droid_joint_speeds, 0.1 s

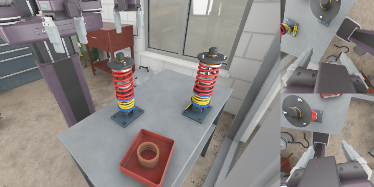R joints -19 -4 48 98 0 39 0, 359 -87 363, -1 -1 -100, 33 -94 0, 94. L joints -4 3 34 110 1 33 -69, 366 167 361, -1 0 -100, -95 -30 1, 94. Torso joints 825. Base. Camera 838 -279 479, -57 59 -57, 74 67 -4

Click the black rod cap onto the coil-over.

done
